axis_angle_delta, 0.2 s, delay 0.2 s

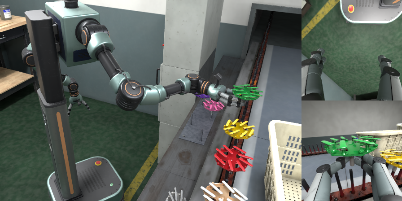R 491 -736 1148, 38 -93 0, -93 -38 0, 8, tips 0 -13 145, 12 12 146, -12 12 147. L 99 301 619, 10 7 -99, -99 3 -10, 126, tips 0 75 146, 12 -74 147, -12 -74 147. Base. Camera -338 -1351 1714, 46 72 -52, 85 -52 3

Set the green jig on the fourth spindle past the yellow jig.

right position: 0.6 -0.1 -1.8; gripper: 0.0; thumb: 0.0 1.4 -0.6; index: 0.0 -1.2 -0.4; middle: 0.0 -1.2 -0.4
left position: 0.0 0.0 0.0; rotation: -1.00 0.03 -0.05 0.1
base: 0.0 0.0 0.0
